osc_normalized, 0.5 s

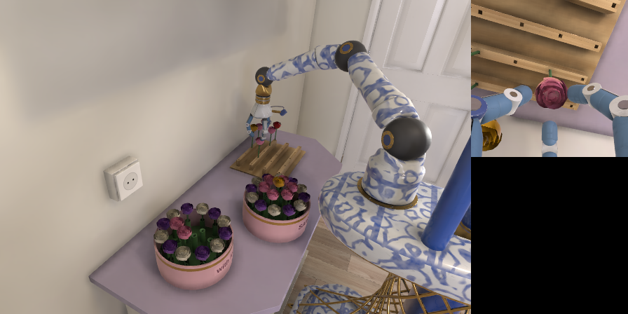R 581 -231 150, 0 1 -100, 22 98 1, 43, tips 0 -29 146, 26 15 146, -25 15 147. Base. Camera 96 815 725, 43 -74 -52, -86 -51 3

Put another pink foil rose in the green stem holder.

[-0.012, 0.001, -0.144, 0.000, 0.000, 0.000, 0.54, 0.000, 0.024, 0.000, -0.030, -0.018, 0.000, 0.025, -0.020, 0.000, 0.000, 0.000, 0.000]
